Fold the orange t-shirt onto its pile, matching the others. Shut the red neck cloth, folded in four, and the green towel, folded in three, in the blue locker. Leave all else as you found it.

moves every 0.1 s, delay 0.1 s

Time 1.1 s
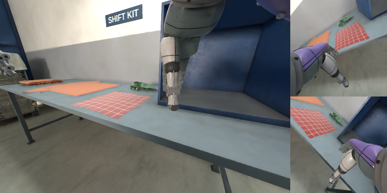C517 R514511297500600500515500599096t515488623i521606624m504606625r487607622e578496267 L407502302500600500485500401096t515512623i521394624m504394625r487393622e381509234 E509517

hold
E491500
E468499
E436498
E403496
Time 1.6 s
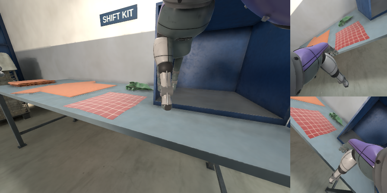C517 R509511298500600500508500600096t515488623i521606624m504606625r487607622e575496273 L402502295500600500492500400096t515512623i521394624m504394625r487393622e381509226 E505517

E377495
E363495
E363495
E376496
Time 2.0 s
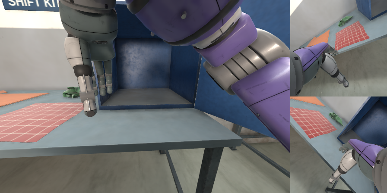C515 R472512292500600500457500590096t515488623i521606624m504606625r487607622e542497303 L380502236500600500543500410096t515512623i521394624m504394625r487393622e397509165 E475516

E400497
E435498
hold
hold
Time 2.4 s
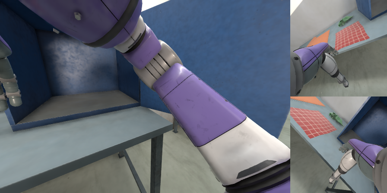C515 R448512274500600500425500566096t515488623i521606624m504606625r487607622e508497312 L386503186500600500575500434096t515512623i521394624m504394625r487393622e430509128 E452515

hold
hold
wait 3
R500499500 L500499500
R500496500e501496499 L500496500e502495499
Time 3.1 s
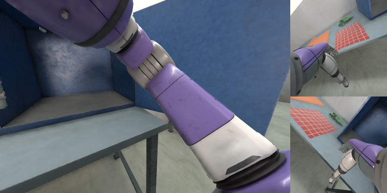C515 R447512273500600500423500564096t515488623i521606624m504606625r487607622e505497312 L388503183500600500577500436096t515512623i521394624m504394625r487393622e433509126 E450515

R501491499e502492499 L501491499e503490498
R501487499e502488498 L501487499e504486497
R501485499e502486498 L501485499e504482497
R500482500e502484498 L500483500e505479496
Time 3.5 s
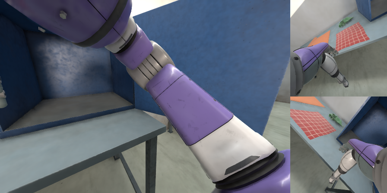C515 R446512273500600500423500564096t515488623i521606624m504606625r487607622e505498313 L387503184500600500577500436096t515512623i521394624m504394625r487393622e433510126 E450515

R500478500e503481497 L500479500e506475496
R501475499e503479496 L501475500e507471497
R501473499e502479495 L501473500e507469498
R500475500501500501500e502479496 L500475500501500501500e507471497
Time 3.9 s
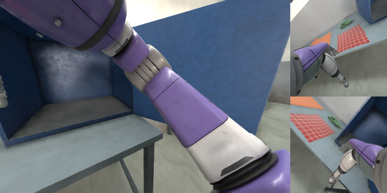C515 R444512275500600500423500564096t515488623i521606624m504606625r487607622e503500313 L385503186500600500577500436096t515512623i521394624m504394625r487393622e433509127 E450515

R500477500e503480497 L500477499e506474497
R500480500e503482497 L500479500e505475498
R500481501e502483497 L500481500e504477498
R500482500e502483498 L500482500e503478498
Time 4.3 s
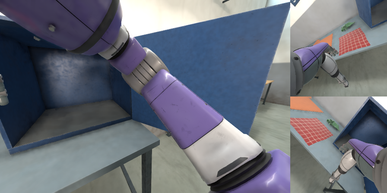C515 R441512278499600501423499564096t515488623i521606624m504606625r487607622e502502313 L382503188499600501577501436096t515512623i521394624m504394625r487393622e433507128 E450515

R500481500e502483497 L500481500e503477498
R500481500e502482497 L500481500e504476498
R500480500e502482497 L500480500e504476499
R499480500e502482497 L500480500e504476499
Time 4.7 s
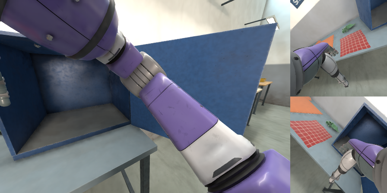C515 R439514279499600501423499564096t515488623i521606624m504606625r487607622e500504314 L380504189499600501577501436096t515512623i521394624m504394625r487393622e432506129 E450515

R499480500e502482497 L500480500e504476499
R500482500e502484498 L500482500e503478499
R500481500e502483498 L499481500e503477499
R500481500e502482498 L499481500e503477499
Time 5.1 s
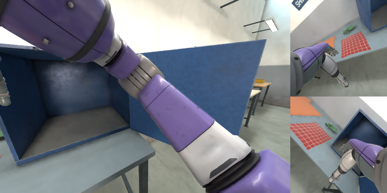C515 R437514281499600501423499564096t515488623i521606624m504606625r487607622e499505314 L378505191499600501577501436096t515512623i521394624m504394625r487393622e432505131 E450515

R500481500e502483498 L500482500e502478499
R500479500e501481497 L500479500e503476500
R500480500e501481497 L500479501e503476501
R500481500e501482498 L500480501e502478501
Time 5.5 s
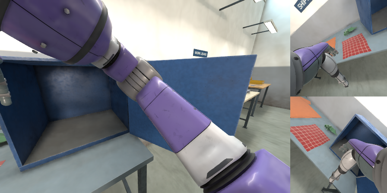C515 R435514283499600501423499564096t515488623i521606624m504606625r487607622e498506315 L376505193499600501577501436096t515512623i521394624m504394625r487393622e432504132 E450515

R499479501e501481497 L500479500e502477501
R500479500e501481497 L500480500e503478500
R500481500e501482498 L500481500e502478500
R500480500e501482498 L500480500e502478500
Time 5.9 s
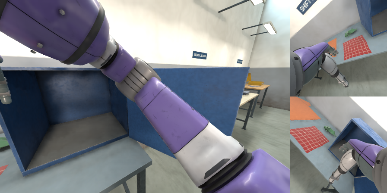C515 R434514284499600501423499564096t515488623i521606624m504606625r487607622e497507315 L374505194499600501577501436096t515512623i521394624m504394625r487393622e431503133 E450515

R500479501e501481497 L500479500e502477501
R500480500e502481498 L500480500e502478501
R500481500e501482498 L500480500e502478501
R500480500e501482497 L500480500e502478500
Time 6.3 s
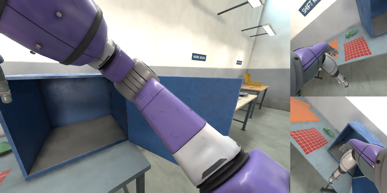C515 R432514285499600501423499564096t515488623i521606624m504606625r487607622e496507315 L373505195499600501577501436096t515512623i521394624m504394625r487393622e431501134 E450515

R500478500e501481497 L500479500e502477501
R500480500e501482497 L500480500e502478500
R500479500e501481497 L500479500e502476500
R500479500e501481497 L500479500e502476500
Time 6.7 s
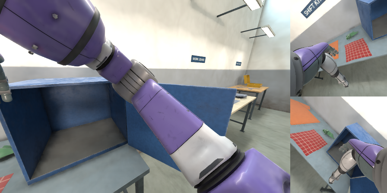C515 R430514286499600501423499564096t515488623i521606624m504606625r487607622e495508315 L371504197499600501577501436096t515512623i521394624m504394625r487393622e430501136 E450515

R500479500e501481497 L500479500e503476500
R500481500e502482497 L500480500e503477499
R500483500e502483498 L500482500e502478499
R499485500e502484498 L499485500e502479498
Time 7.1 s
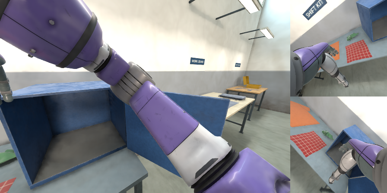C515 R428515288499600501423499564096t515488623i521606624m504606625r487607622e493509316 L369505198499600501577501436096t515512623i521394624m504394625r487393622e429500138 E450515

R499488500e502486498 L499489500e502481497
R499493501499500499500e501492499 L499493501500500500500e501487499
R500496501 L499496501e500493500
R500499501 L499499501499500499500e499498501
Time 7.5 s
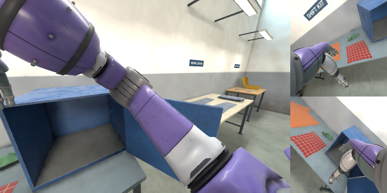C515 R426518290500600500423500564096t515488623i521606624m504606625r487607622e492511317 L366508200500600500577501436096t515512623i521394624m504394625r487393622e428499139 E450515

R500499500 Le499499501
L501499499500500500500
L501499499
hold
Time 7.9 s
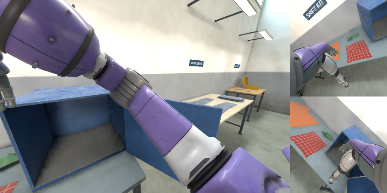C515 R426519291500600500423500564096t515488623i521606624m504606625r487607622e492511317 L366509201500600500577500436096t515512623i521394624m504394625r487393622e427500139 E450515

E504500
E520503
E548507
E581512
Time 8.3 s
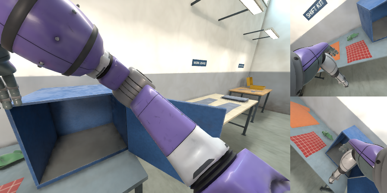C515 R428518294500600500426500567096t515488623i521606624m504606625r487607622e496511317 L365509207500600500574500433096t515512623i521394624m504394625r487393622e424500142 E452515

E612516
E634519
E647521
E648521
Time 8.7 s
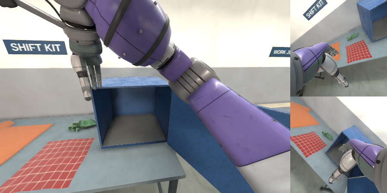C519 R469517320500600500466500594096t515488623i521606624m504606625r487607622e539509310 L372507273500600500534500406096t515512623i521394624m504394625r487393622e394498188 E480519

E636519
E614516
E583512
E549507
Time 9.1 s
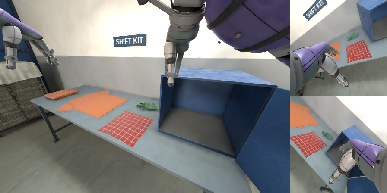C524 R525515324500600500522500598096t515488623i521606624m504606625r487607622e579507277 L418505336500600500478500402096t515512623i521394624m504394625r487393622e391496254 E513524

hold
hold
hold
hold
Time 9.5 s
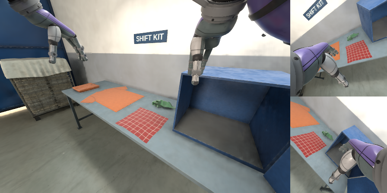C525 R537514320500600500534500594096t515488623i521606624m504606625r487607622e584507267 L432505345500600500466500406096t515512623i521394624m504394625r487393622e395495267 E520525

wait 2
E498503
E488521
E472551
E454584
E442607
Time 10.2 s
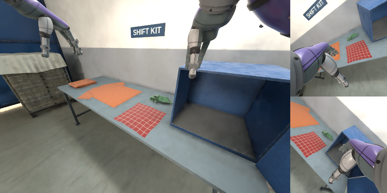C529 R533512322500600500530500595096t515488623i521606624m504606625r487607622e583505271 L427503343500600500470500405096t515512623i521394624m504394625r487393622e394494263 E518529

E440612
E448596
E465565
hold
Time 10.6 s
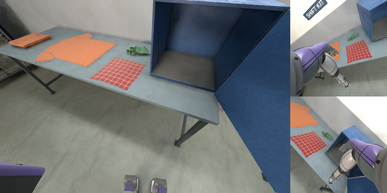C555 R509503332500600500506500600096t515488623i521606624m504606625r487607622e570496294 L402493327500600500494500400096t515512623i521394624m504394625r487393622e388484241 E504555

hold
hold
hold
hold
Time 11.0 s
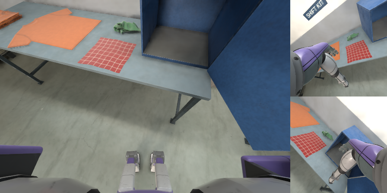C562 R503501335500600500500500600096t515488623i521606624m504606625r487607622e566494301 L396491323500600500500500400096t515512623i521394624m504394625r487393622e388482236 E500562

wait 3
B501502500
B501503499
B502505499
B502506499
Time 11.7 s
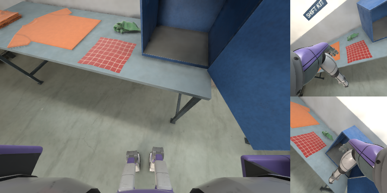C562 R503501335500600500500500600096t515488623i521606624m504606625r487607622e566494301 L396491323500600500500500400096t515512623i521394624m504394625r487393622e388482236 E500562

B502507499
B503508499
L500500500 B504510499
B504512498
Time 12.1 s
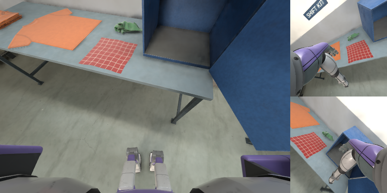C562 R503501335500600500500500600096t515488623i521606624m504606625r487607622e566494301 L396491323500600500500500400096t515512623i521394624m504394625r487393622e388482236 E500562

B505513498
B505514498
B506515497
B506516497
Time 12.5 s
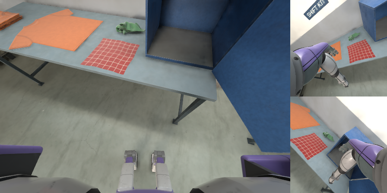C562 R503501335500600500500500600096t515488623i521606624m504606625r487607622e566494300 L396491323500600500500500400096t515512623i521394624m504394625r487393622e388482236 E500562

B507518497
B507519497
B507521497
B508522497
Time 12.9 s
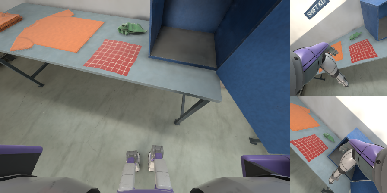C562 R503501335500600500500500600096t515488623i521606624m504606625r487607622e567494300 L396491323500600500500500400096t515512623i521394624m504394625r487393622e389482236 E500562

B508523496
B509524496
B509525496
B510526496
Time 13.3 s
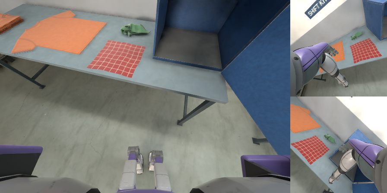C562 R503501335500600500500500600096t515488623i521606624m504606625r487607622e567494300 L396491323500600500500500400096t515512623i521394624m504394625r487393622e389482236 E500562

B510527496
B510528496
B511529495
B512531495
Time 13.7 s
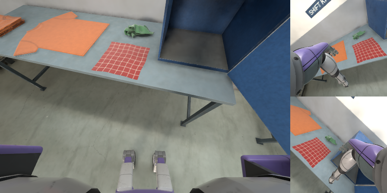C562 R503501335500600500500500600096t515488623i521606624m504606625r487607622e567494300 L396491323500600500500500400096t515512623i521394624m504394625r487393622e389482235 E500562

B511531495
B511531495
B512533494
B513534494
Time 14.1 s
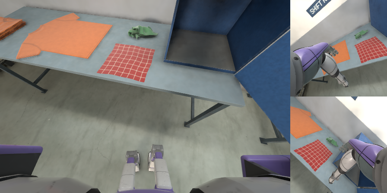C562 R503501335500600500500500600096t515488623i521606624m504606625r487607622e567494300 L396491323500600500500500400096t515512623i521394624m504394625r487393622e389482235 E500562

B513535495
B513535495
B513536494
B514537494
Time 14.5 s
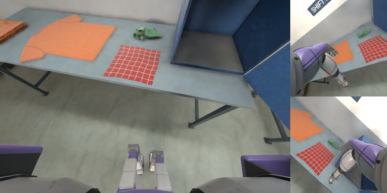C562 R503501335500600500500500600096t515488623i521606624m504606625r487607622e567494300 L396491323500600500500500400096t515512623i521394624m504394625r487393622e390482235 E500562

B514537494
B514537494
B514539494
B515540494
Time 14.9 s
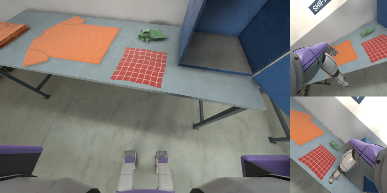C562 R503501335500600500500500600096t515488623i521606624m504606625r487607622e567494300 L396491323500600500500500400096t515512623i521394624m504394625r487393622e390482235 E500562

B515540494
B515540493
B515540493
B515540493
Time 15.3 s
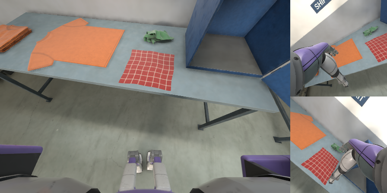C562 R503501335500600500500500600096t515488623i521606624m504606625r487607622e567494300 L396491323500600500500500400096t515512623i521394624m504394625r487393622e390482235 E500562

B515541494
B515541494
B515541494
B515541493
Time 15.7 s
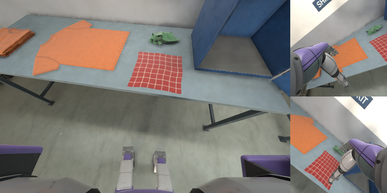C562 R503501335500600500500500600096t515488623i521606624m504606625r487607622e568494300 L396491323500600500500500400096t515512623i521394624m504394625r487393622e390482235 E500562

B515542493
B515541493
B516541494
B515541494
